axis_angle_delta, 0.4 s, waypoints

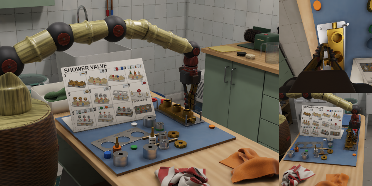R 870 17 72, 0 0 -100, -100 -2 0, 12. Base. Camera -146 -1507 755, 42 85 -32, 90 -44 1

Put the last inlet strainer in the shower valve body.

position: 0.0 0.0 0.0; rotation: -0.31 0.71 0.63 0.2; gripper: 2.2
base: 0.1 0.0 0.0
